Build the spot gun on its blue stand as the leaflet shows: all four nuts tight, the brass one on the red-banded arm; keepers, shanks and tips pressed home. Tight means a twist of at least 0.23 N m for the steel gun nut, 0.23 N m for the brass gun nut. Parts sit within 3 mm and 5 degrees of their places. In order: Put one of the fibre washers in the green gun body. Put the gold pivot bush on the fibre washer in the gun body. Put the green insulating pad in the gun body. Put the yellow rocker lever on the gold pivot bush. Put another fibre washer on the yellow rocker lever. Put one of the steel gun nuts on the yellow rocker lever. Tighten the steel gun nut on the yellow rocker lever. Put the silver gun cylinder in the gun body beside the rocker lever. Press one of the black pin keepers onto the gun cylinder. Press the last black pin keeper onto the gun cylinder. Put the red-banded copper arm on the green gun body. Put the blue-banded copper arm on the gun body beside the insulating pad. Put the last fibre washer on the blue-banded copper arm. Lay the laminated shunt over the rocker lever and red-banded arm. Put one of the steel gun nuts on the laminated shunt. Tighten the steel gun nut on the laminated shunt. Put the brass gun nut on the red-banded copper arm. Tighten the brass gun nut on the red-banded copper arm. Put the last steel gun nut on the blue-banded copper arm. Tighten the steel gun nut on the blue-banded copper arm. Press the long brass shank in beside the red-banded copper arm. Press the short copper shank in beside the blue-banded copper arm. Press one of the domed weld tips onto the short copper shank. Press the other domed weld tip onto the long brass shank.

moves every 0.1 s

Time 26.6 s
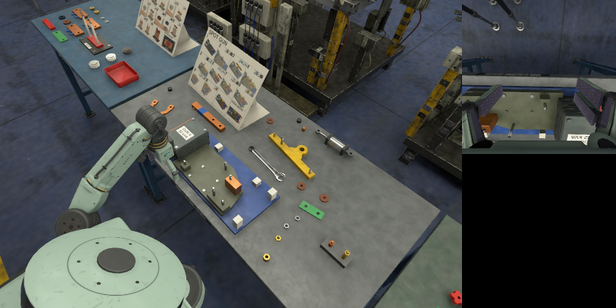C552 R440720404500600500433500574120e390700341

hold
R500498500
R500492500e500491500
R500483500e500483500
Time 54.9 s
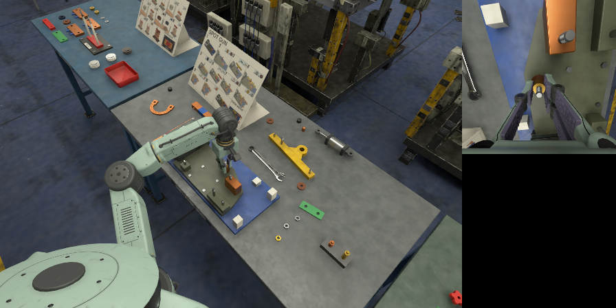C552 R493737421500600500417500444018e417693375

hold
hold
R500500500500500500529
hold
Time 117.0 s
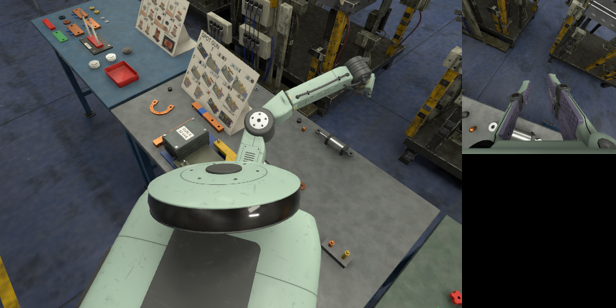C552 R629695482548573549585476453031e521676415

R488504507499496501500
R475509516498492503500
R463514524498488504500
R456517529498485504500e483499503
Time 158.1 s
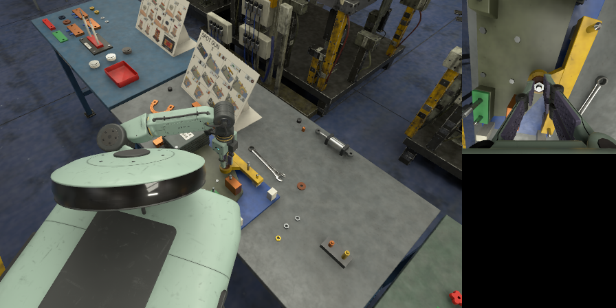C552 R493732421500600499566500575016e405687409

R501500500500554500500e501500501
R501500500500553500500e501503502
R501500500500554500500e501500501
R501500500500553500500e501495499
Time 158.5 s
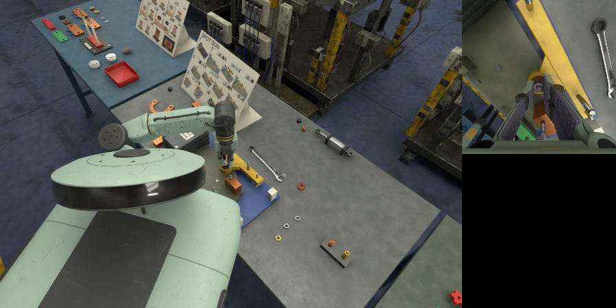C552 R493732421500600499600500505016e405688409

R501500500500554500500e500498500
R501500500500554500500e501498500
R501500500500554500500e501501501
R501500500500551500500e502510505
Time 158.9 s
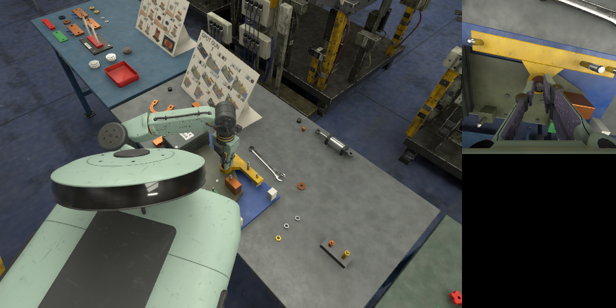C552 R493732421499600500572500431016e405687409

R500500500500531500500
R500500500500511500500
hold
hold
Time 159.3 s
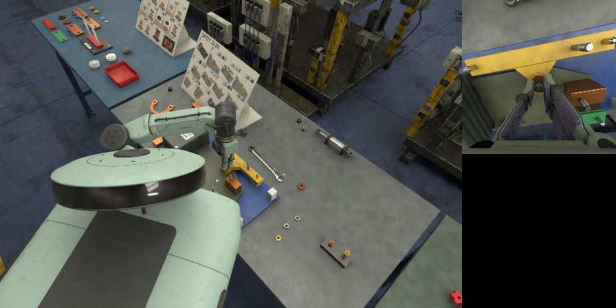C552 R493732421499600500550500413016e406690411

R500500500500499500515
R500500500500499500509
hold
R500500500500496500500
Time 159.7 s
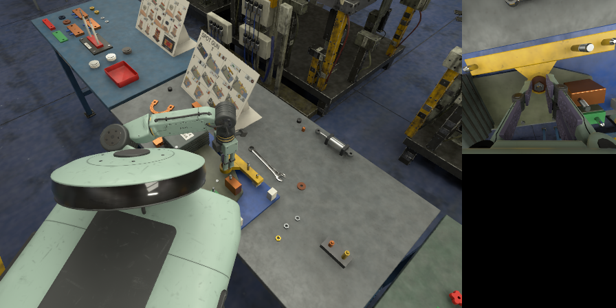C552 R493732421499600500551500414025e406690411

R500500500500476500500e498489495
R500500500500454500500e497478490
R499499500500443500500e496473487
R499499501500442500500e496471485
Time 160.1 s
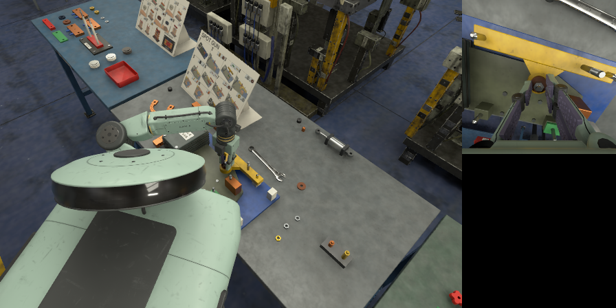C552 R493732421499600500589501455025e405682407

R499500501500441499500e498485491
R499500500500441499500
R500500499500441500500e498500499
R500500499500442500500e500501500
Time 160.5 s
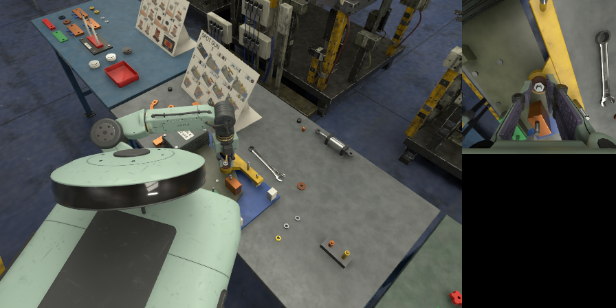C552 R493732421500600500592500539025e404677404

R500500500500442500500e499500499
R499500500500441500500e499503500
R499500499500443500500e499500499
R500500499500442500500e498499499
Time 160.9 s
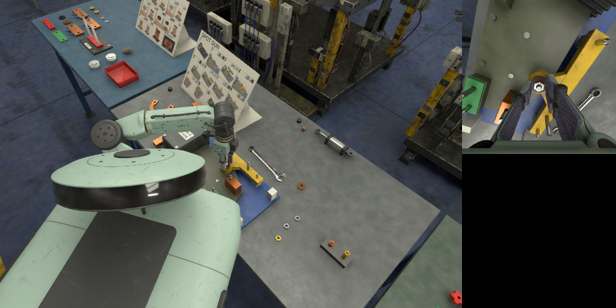C552 R493732421500600500539500592025e404677404

R500500500500442500500e500503502
R500500500500442500500e500500500
R501500500500442500500e500500500
R501500499500441500500e500503502
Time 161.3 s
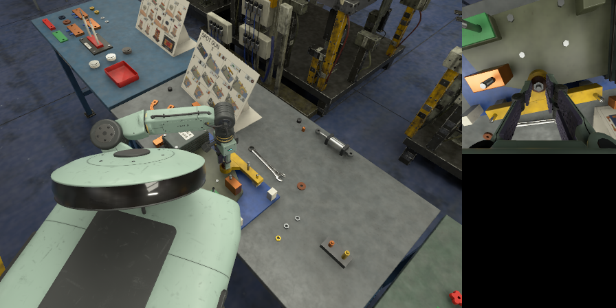C552 R493732421500600501445500584025e404677404

R500500499500442499500e500499499
R500500500500442500500e500499500
R501500500500443500500e501501502
R501500500500442500500e501499501
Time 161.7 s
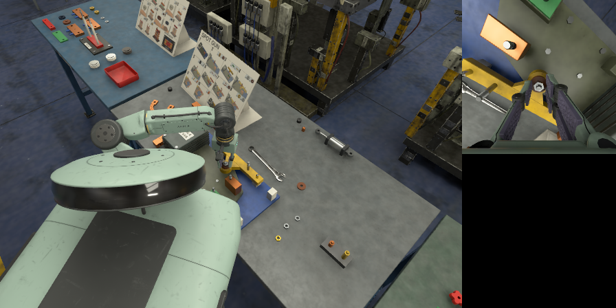C552 R493732421500600501401500513025e404678404

R501500500500441500500e501500501
R501500500500441500500e501500501
R501500500500442499500e501501501
R500500500500446500500
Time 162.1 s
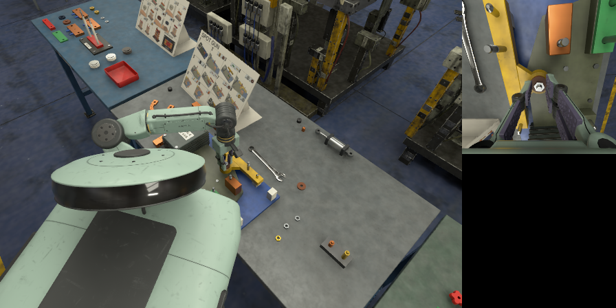C552 R493732421499600501419500441025e405677405

R500500500500465500500
hold
hold
hold
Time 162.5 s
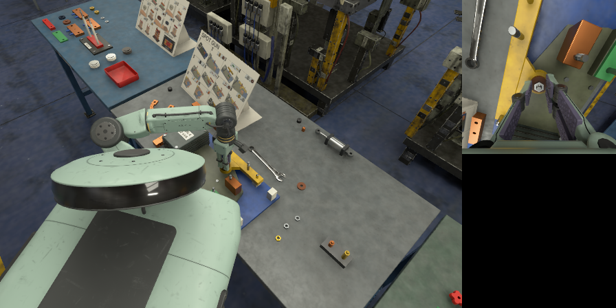C552 R493732421499600501450500413025e405674403

R500500500500500500482
hold
R500500500500501500500
R500500500500505500500
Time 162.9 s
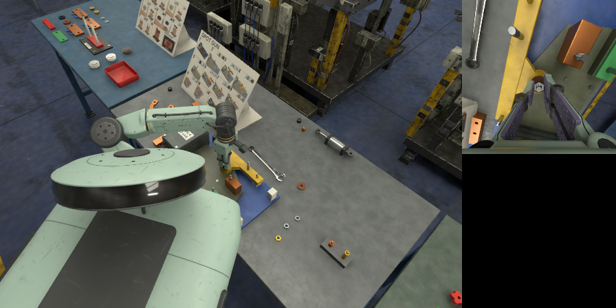C552 R493732421499600501450500413017e405674403

R500500500500523500500
R500500500500543500500
R499500500500552500500
R499500500500555500500e500527511
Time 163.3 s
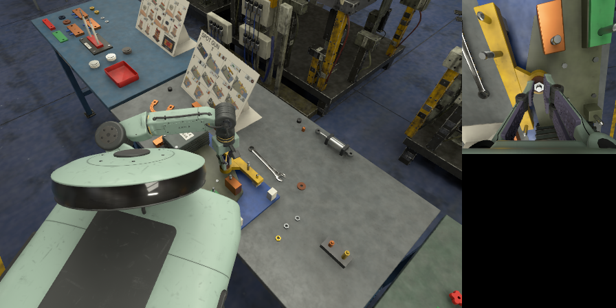C552 R493732421500600501408500461016e405683407

R499500500500555500500e500514505
R500500500500554500500e500506502
R500500500500555500500e499502500
R499500501500555500500e499503500
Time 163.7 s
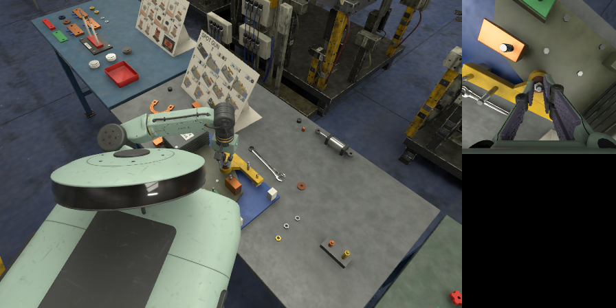C552 R493732421500600501408500539016e405688409

R499500501500555500500e499497498
R500500501500555500500e500501500
R500500501500555500500e500498499
R500500501500556500500e500500500
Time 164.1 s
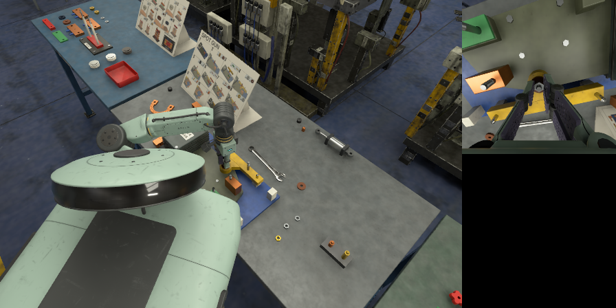C552 R493732421501600500467500594016e404688408

R500500501500555500500e500497499
R500500501500554500500e501501501
R500500501500554500500e501501501
R501500501500555500500e501497500
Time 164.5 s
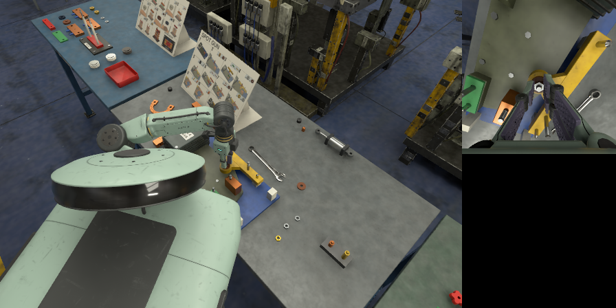C552 R493732421500600499546500589016e404688409

R501500501500554500500e501499501
R501500501500554500500e501500501
R501500500500555500500e500501501
R501500500500555500500e500496499
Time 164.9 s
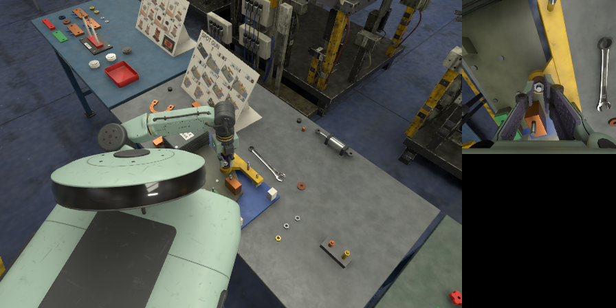C552 R493732421500600499596500527016e405687409

R501500500500555500500e501502502
R501500500500552500500e500499500
R501500500500543500500e499497499
R500500500500530500500
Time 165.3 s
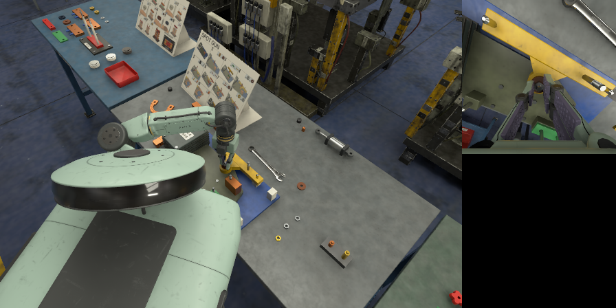C552 R493732421499600500592500460016e405686409

R500500500500520500500
R500500500500514500500
R500500500500510500500e500502501
R500500500500506500500
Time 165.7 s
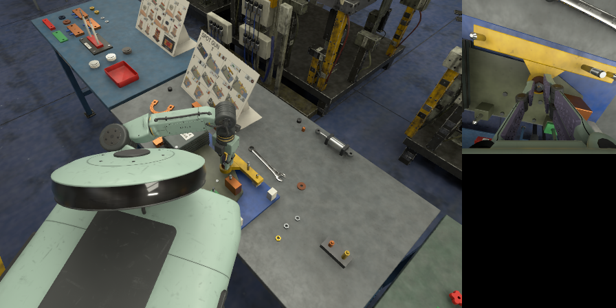C552 R493732421499600500583500444016e406689410

R500500500500504500500e499496498
R500500500500504500500e499496498
R500500500500504500500e499498499
R500500500500503500500e499498499
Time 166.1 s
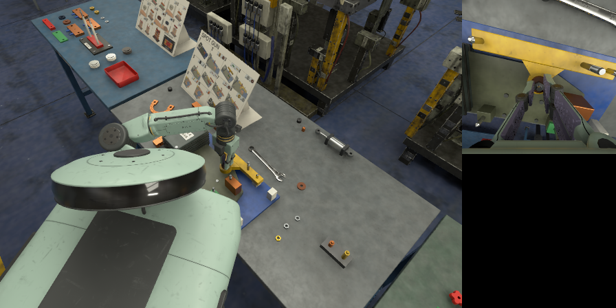C552 R493732421499600500580500441016e405688410

R500500500500499500500
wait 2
R500500500500500500500
hold
R500500500500500500538
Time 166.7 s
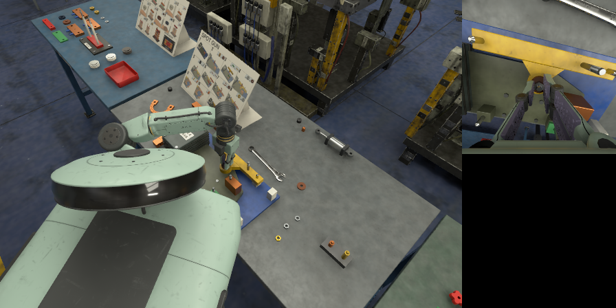C552 R493732421499600500581500441016e405687409

hold
hold
hold
hold
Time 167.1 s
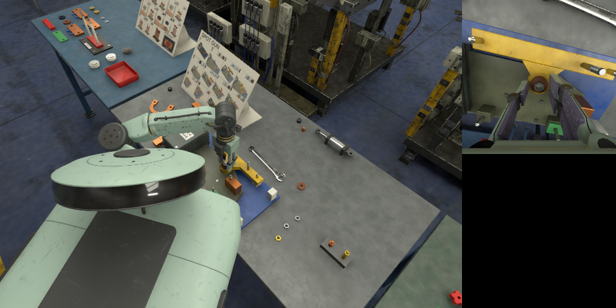C552 R493732421499600500581500441042e405687409

hold
hold
hold
R500497500
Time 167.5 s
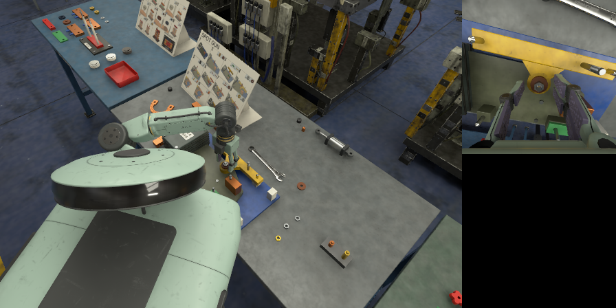C552 R493732421499600500581500441054e405687409

R501485500
R506473501
R521467503500499500500
R537469505500495500500e537473515
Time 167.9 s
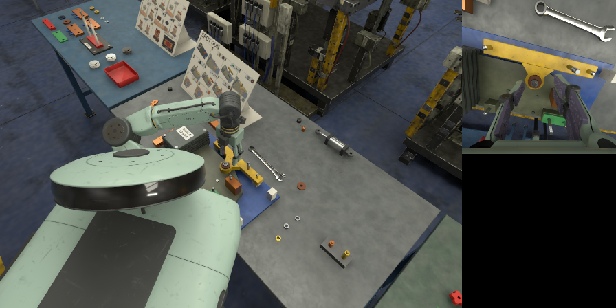C552 R499721422500600500582500442054e410682411

R550481507500487500500e547470516
R557493508500479500500e552474516
R560501508501476500500e555488519
R560506508501476499500e557500520
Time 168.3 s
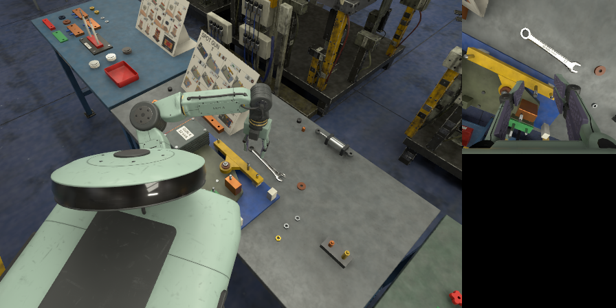C552 R524718426499600500595501469054e432672419

R560509508501476499500
R559509509501476499500
R559509508501476499500e557510510
R560510508501476499500
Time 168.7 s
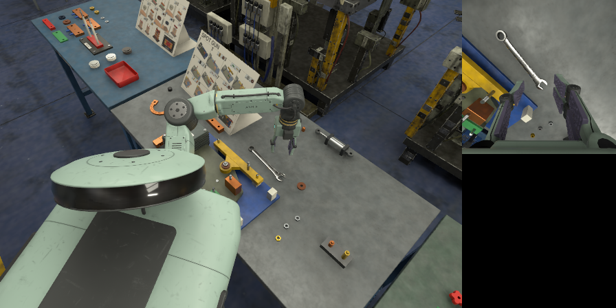C552 R549721429499600499600501505054e458674425

R560511509501476499500
R560510509501475499500e558503494
R560510508501475499500e558505490
R560510509501476499500e559507485
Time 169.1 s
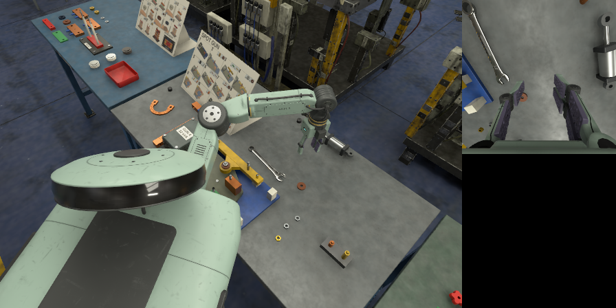C552 R575725433499600499592501540054e484677423

R559510509501477499500e560510480
R558509508501477499500e562512474
R549509507501482499500
R537508506501488499500
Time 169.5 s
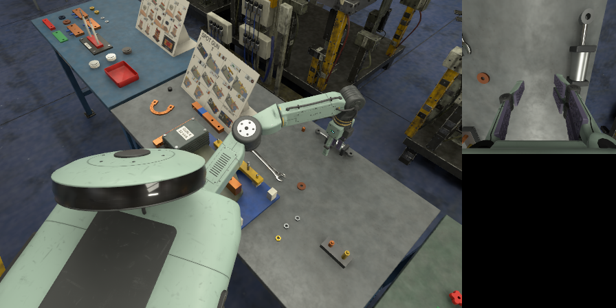C552 R598728436499600499576502565054e511682412

R520505504502494499500
hold
hold
hold
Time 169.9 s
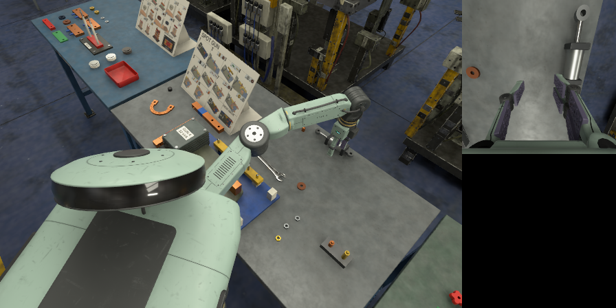C552 R601729437500600500574500567054e517684408

hold
hold
B505499500
B518498500
B534496500
